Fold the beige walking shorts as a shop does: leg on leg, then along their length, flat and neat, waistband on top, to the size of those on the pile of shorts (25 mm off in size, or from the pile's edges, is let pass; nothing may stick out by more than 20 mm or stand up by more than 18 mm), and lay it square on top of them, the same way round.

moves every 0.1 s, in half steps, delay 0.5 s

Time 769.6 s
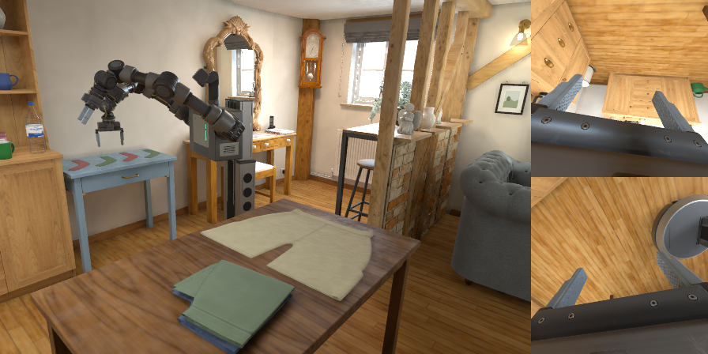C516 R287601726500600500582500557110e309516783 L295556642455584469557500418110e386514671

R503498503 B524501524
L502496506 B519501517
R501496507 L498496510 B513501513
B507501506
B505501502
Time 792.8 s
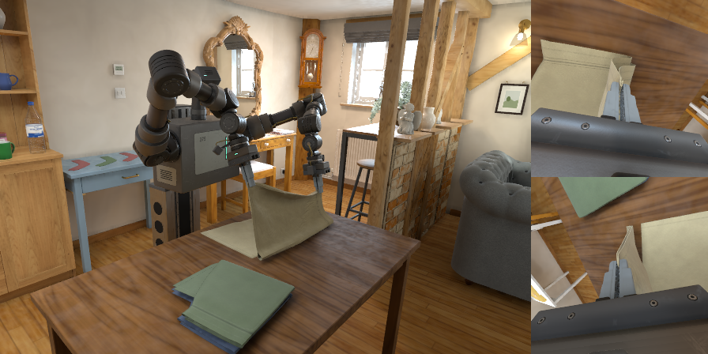C516 R493589528531591473432541561003e433501505 L565620610519597483572474436005e562532678

hold
hold
hold
hold
hold
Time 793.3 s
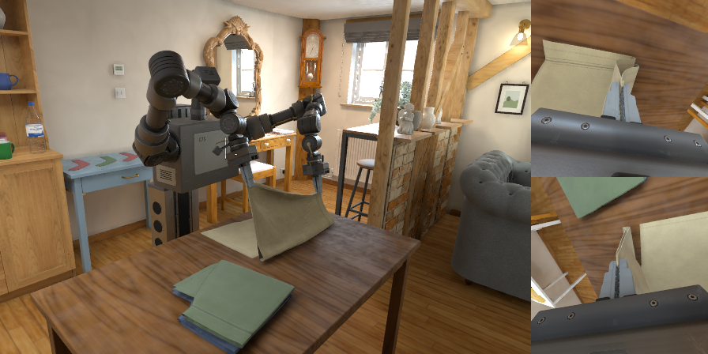C516 R492590528530592474432540562003e433501506 L564621611519597484572475435005e561532678

hold
hold
hold
R500500500
hold
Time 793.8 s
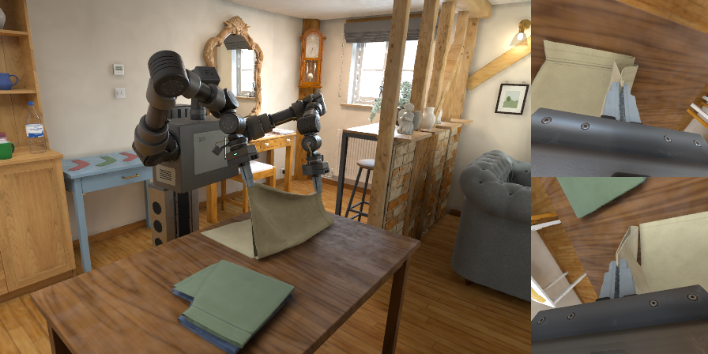C516 R492590528530592473432540562003e433501506 L564621611519597483572475436005e561532678

hold
hold
hold
hold
hold
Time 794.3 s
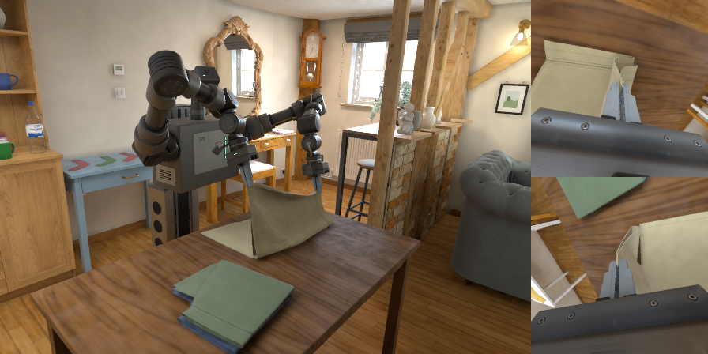C516 R492590528530592473432540562003e433501506 L564621611519597483572475436005e561532678

hold
hold
hold
R502500499 L502500499
R503500497 L503500497 B498500500
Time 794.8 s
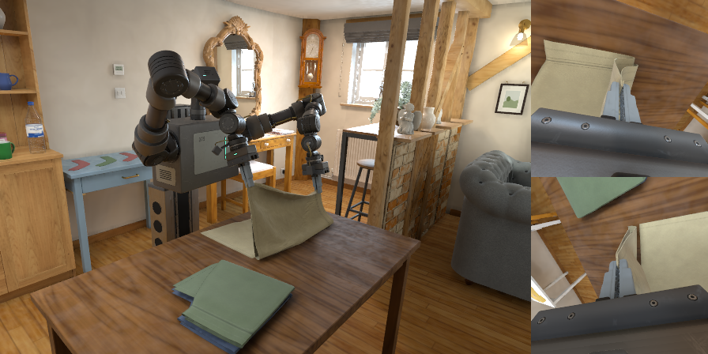C516 R492590528530592473432540562003e433501506 L564621611519597483572475436005e561532678

R505500496 L505500496 B497500500
R505498496 L505498496 B496500500
R506498495 L509498495 B495500500
R509498492 L510500494 B494500500
R511498491 L512500492 B493500500
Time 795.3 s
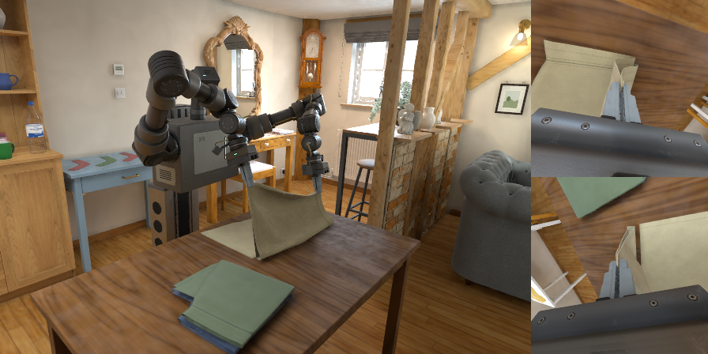C516 R492590528530592473432540561003e433501506 L564621611519597483572475436005e561532678

R513498491 L513498491 B492500500
R515500490 L514498488 B491500500
R516500488 L515500487 B490500500
R518500487 L518500487 B489500500
R518498487 L520498486 B489500500
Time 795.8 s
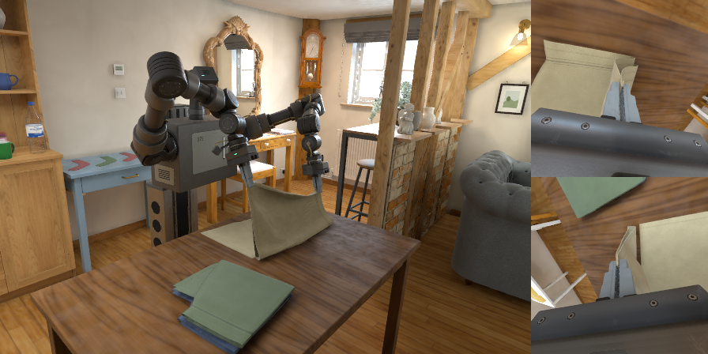C516 R492590528530592474432540562003e432502507 L564621611519597483572475435005e560533678

R520498486 L520498486 B488500500
R521500485 L521500485 B487500499
R523500483 L524500485 B486500499
R523498483 L524498482 B486500500
R526498481 L526500481 B485500500
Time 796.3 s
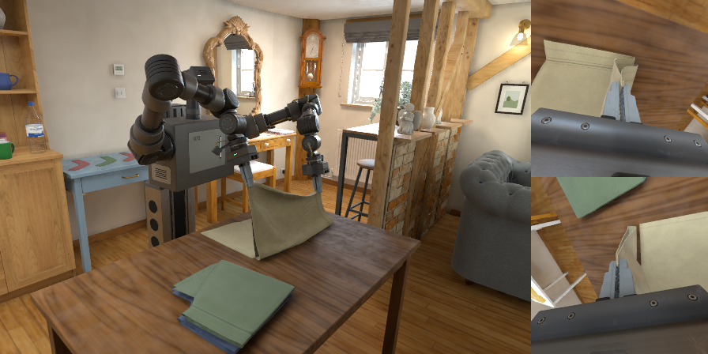C516 R492590528530592474432540562003e429504509 L564621611519597484572475436005e556534679

R526498481 L526500481 B485500500
R526500481 L527500482 B484500500
R527500482e510504502 L528498481e499496480 B484500500
R528498481e511502504 L528498481 B483500500
R527498479e511504504 L528498481 B483500500
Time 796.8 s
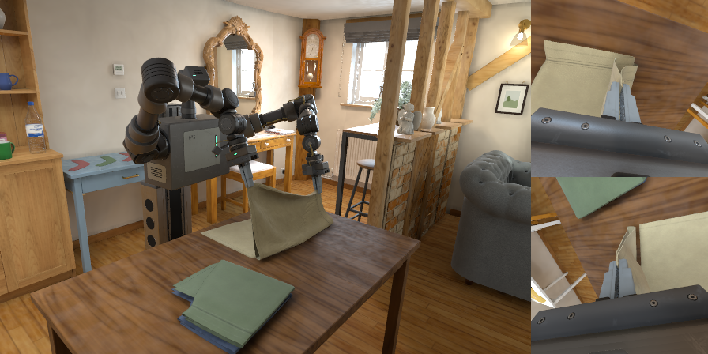C516 R492590528530592474432540562003e425506512 L564621610519597483572475435005e551534680

R527500479 L527500479 B483500500
R530500480 L527500479 B483500500
R530498480 L530500480 B483500500
R527498479 L530498480 B483500500
R527498479 L530498480 B483500500
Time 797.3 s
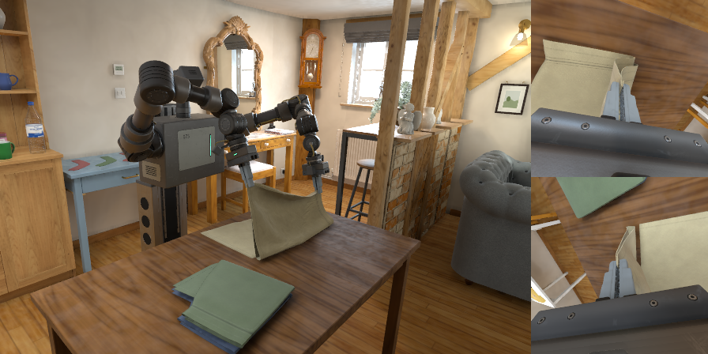C516 R492590528530592474432540562003e421508517 L564621610519597484572475435005e543535680

R529500478 L530500480 B482500500
R530500480 L528500481 B483500500
R528500481 L528500481 B483500499
R527498479 L527498479 B484500499
R526498481 L527498479 B484500500
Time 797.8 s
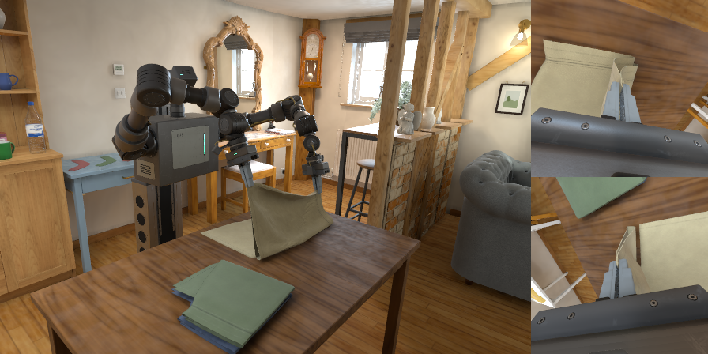C516 R492590528530592473432540562003e417510522 L564621610519597483572475435005e536536679

R526498481 L526498481 B485500500
R525500483 L525500483 B485500500
R524500482 L525500483 B486500500
R524500482 L524500482 B486500500
R523498483e515502511 L523498483 B487500500
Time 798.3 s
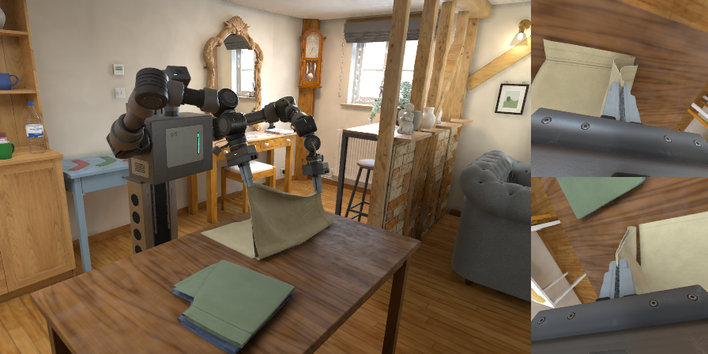C516 R491590528530592473432540562003e414513529 L564621610519597483572475435005e528538677

R521498485e513502512 L521500485 B487500500
R518498487 L520500486 B488500500
R518500487 L518500487 B489500500
R516500488 L518498487 B490500500
R515500487 L516500488 B491500500
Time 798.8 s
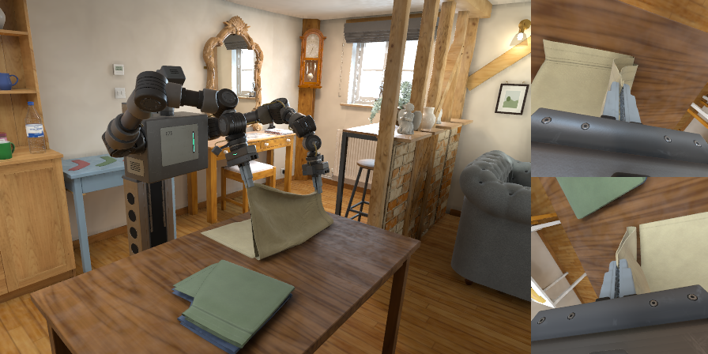C516 R492590528530592473432540562003e411515535 L564621610519597483572475435005e520540674

R515498490 L513500491 B492500500
R512498492 L512498492 B493500500
R510500494 L512500492 B493500500
R508500493 L509500492 B494500500
R506500495 L506498495 B496500500
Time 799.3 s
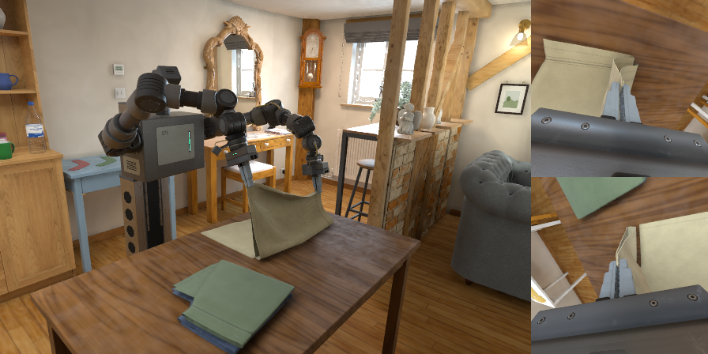C516 R491590528530592473432540562003e410516541 L563621610519597483572475435005e513542671

R506498495 L506498498 B497500500
L506500498 B498500500
B499500500
hold
hold
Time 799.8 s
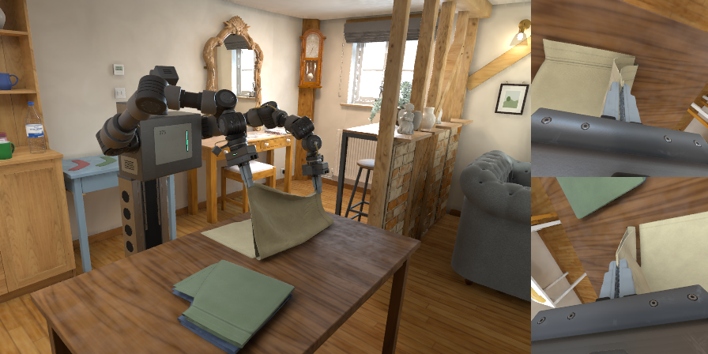C516 R491590528530592473432540562003e409518545 L563621610519597483572475435005e509544668

hold
hold
hold
hold
hold
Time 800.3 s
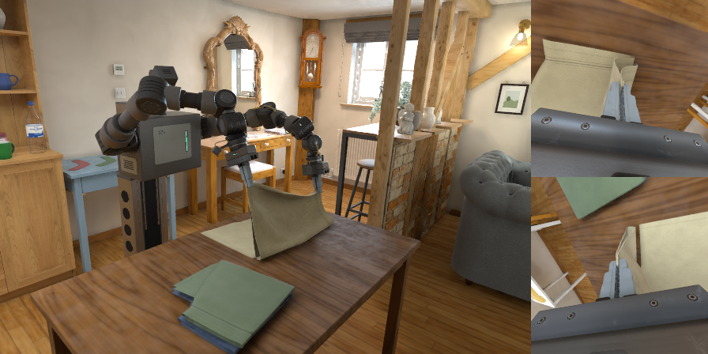C516 R492590528530592473432540562003e409518546 L564621610519597483572475435005e508545667

hold
hold
hold
hold
hold
R492502507499498498500 L497500503499500498500
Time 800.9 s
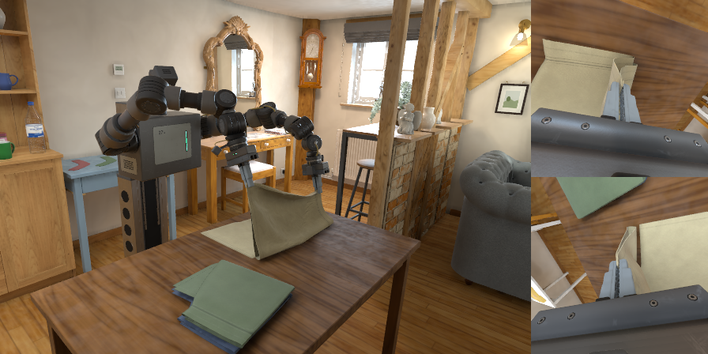C516 R492590528530592473432540562003e409518546 L564621610519597483572475435005e508545667

R485502513496498498500 L494502505496500495500
R477504520 L492504509495500494500
R473506523497500497500 L491504511493500495500
R471508528497500497500 L489506512493500495500
R467510529496500495500 L486506512495500494500
R464516531496500495500 L485508513493500492500
R460520537496500495500 L486510515492500491500
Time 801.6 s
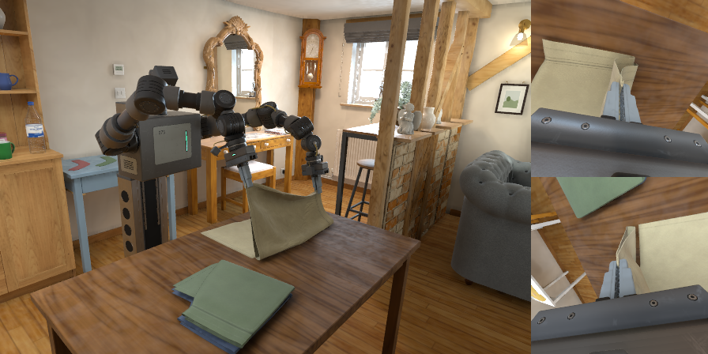C516 R491590529531591473432541561003e408518544 L563621610520597483572474435005e509544670

R457524539496500495500 L485512516491500489500
R457526539496500495500e489494496 L483514517491500489500
R457534539496500495500e494496500 L482518518489500491500
R456538541495500497500 L483518517489500491500
R456544541493500495500 L483520517491500489500
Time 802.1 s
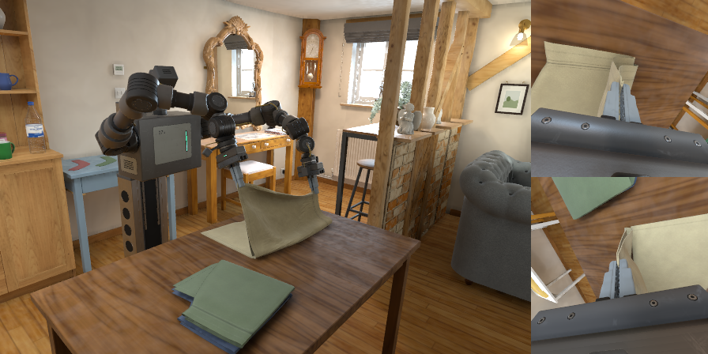C516 R483593536534589470434546559003e402516540 L560623613525594477570466437005e512543681

R457548539495500494500 L483522517490500488500
R459554538495500494500 L483524517490500488500
R461554534495500494500 L483524517490500488500
R465558533495500494500 L485526516490500488500
R468560530495500494500e549526529 L486526515488500489500
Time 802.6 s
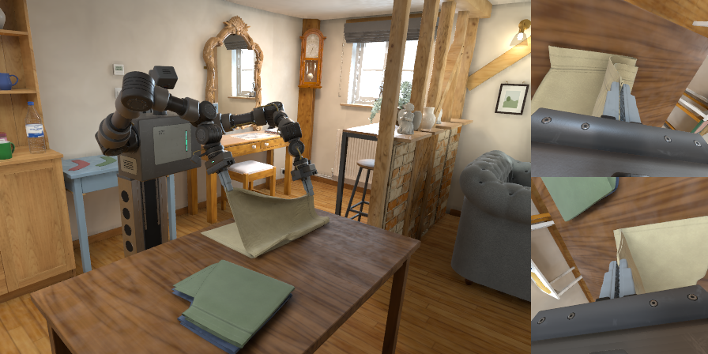C516 R472601546538586466436551557003e400515539 L556627618534589470567455441005e515546695

R472562526495500497500e555530537 L488526513489500491500
R475562524495500497500e558538540 L489528515491500489500
R479562521495500494500e558544540 L491526511491500489500
R482560518495500494500e557538551 L491528508491500489500
R485556513496500495500e553532562 L495526507491500489500
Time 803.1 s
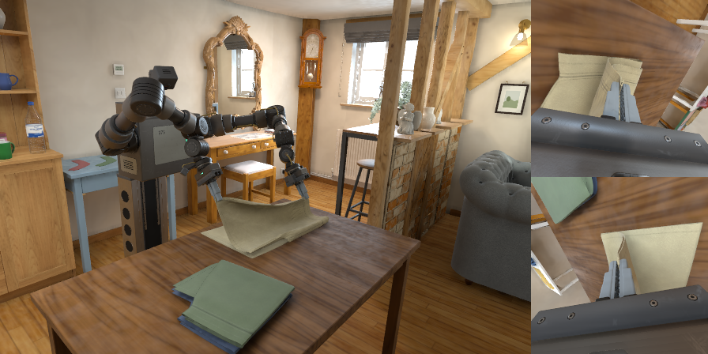C516 R461614556543582462439558555003e407520542 L552633622543582462561443446005e517551705

R486552512495500497500e551536559 L495526507491500489500
R491548511496500495500e543546547 L497522505492500491500
R491546508496500495500 L497520505493500492500
R494540502 L497518503495500494500
R495536504497500497500 L498516501495500494500
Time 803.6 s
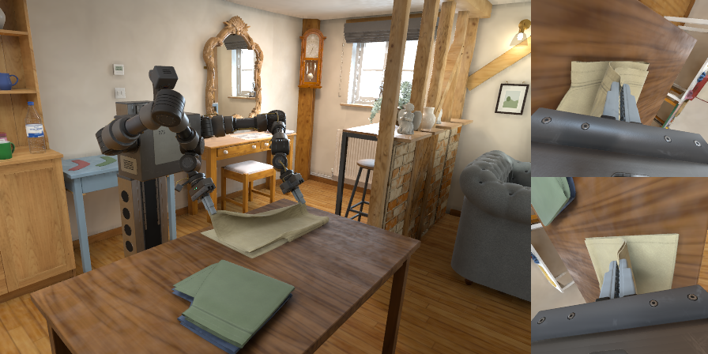C516 R455631562547578458442563552003e422530552 L549640625550574455555433451005e518558712

R497528503 L498512501496500495500
R497524503497500497500 L500510503496500495500
hold
R500504500
hold
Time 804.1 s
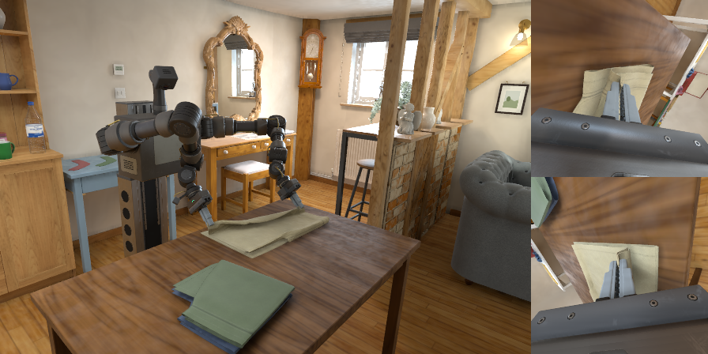C516 R453643564550575456444566549003e432541563 L548646626555567451550426455005e518565716

hold
hold
hold
hold
R506492495501502502500 L502496496
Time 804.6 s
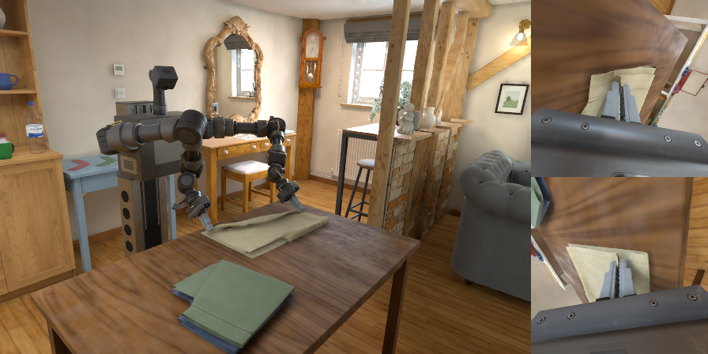C516 R453648565551573455445569548003e435547567 L548648627557564449548424457005e518568717

R512484490 L505492493501500502500
R517476483501500504500 L509488492503500503500
R520472480 L511484491503500503500
R525466476503500503500 L512482490504500505500
R529460475504500502500 L515480487504500505500e500472479
R531454471505500503500 L517476486505500506500e502474477
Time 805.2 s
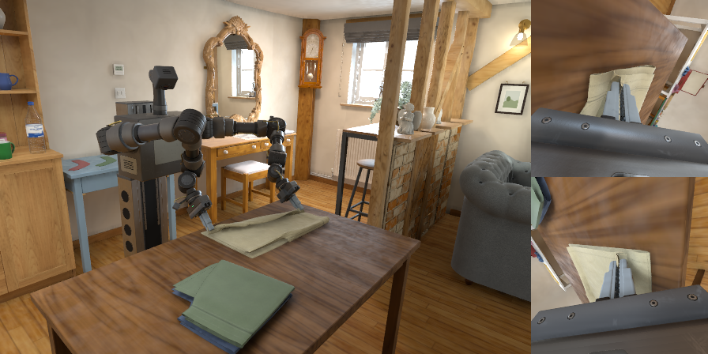C516 R453647564551573455446568549003e435546566 L548647626557565449548424457005e518568717

R535450467504500505500 L515474484505500506500e500472476
R539446466504500505500e446474443 L517472483505500506500e499474474
R539446466504498505500e446484443 L518474484508500506500
R540442460504500505500 L521470482507500508500
R541440459504500505500 L520468480507500508500
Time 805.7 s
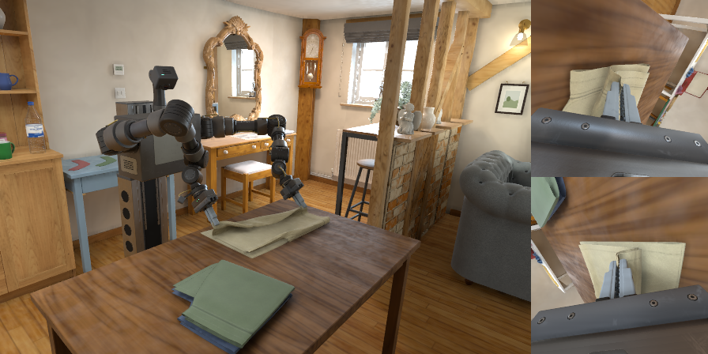C516 R460639558548576456444565551003e426538554 L551643623554568451551427455005e518564714

R544438459505500503500 L521470482507498508500
R546436461505500503500 L523468480508498506500
R546438461504500505500 L523468480508500506500
R544438459504500505500 L521468482507500508500
R542440464504500505500e491476508 L520470483507500508500
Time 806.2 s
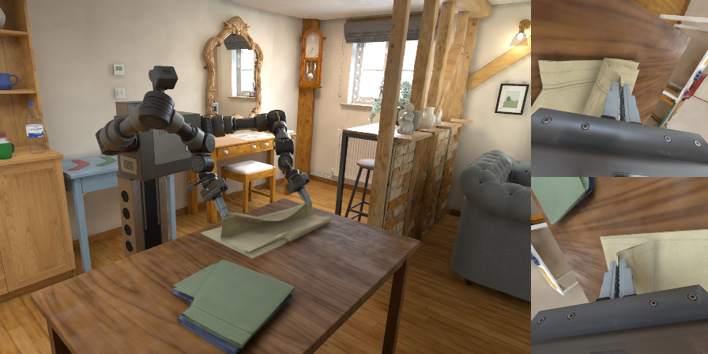C516 R469626550545579459441561552003e413530541 L556637619550574455555432451005e518557707

R541442465503500503500e495476512 L520470483507500508500
R538446465503500503500 L518472482507500508500
R537448466503500503500 L518474484505500506500
R534452469503500503500 L517478486507500505500
R529456472503500503500 L515480487505500503500
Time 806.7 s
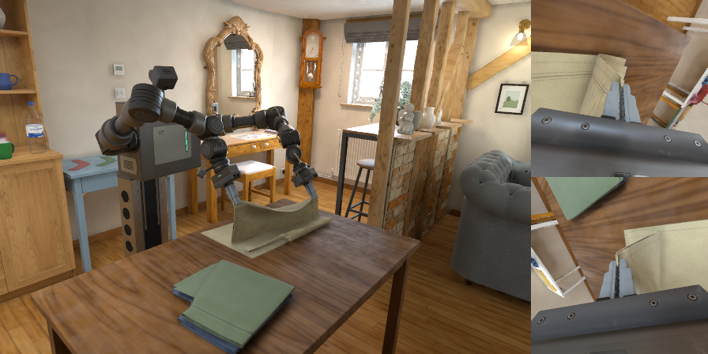C516 R481609539542583463438556555003e406524537 L562628614545580460560440447005e517551699

R527462477503500503500 L512480490504500505500
R524468479 L511482491504500505500
R520472483501500502500 L509486492
R512478487 L506490492503500503500
R506486492
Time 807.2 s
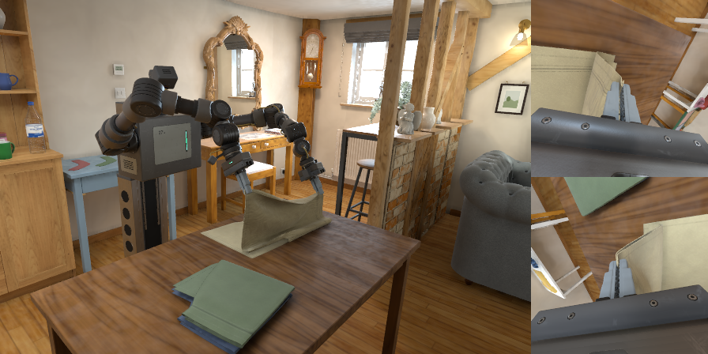C516 R491595530539585465436552557003e406520541 L566622610540584464563447444005e515547690

hold
hold
hold
hold
hold
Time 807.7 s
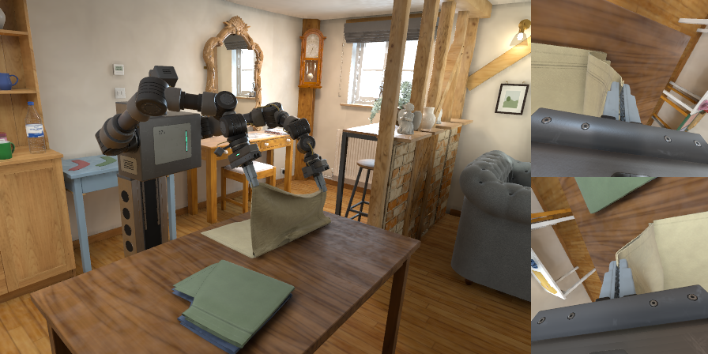C516 R496588526537587467435550558003e409519545 L569618607537587467565450442005e514545684

hold
hold
hold
hold
hold
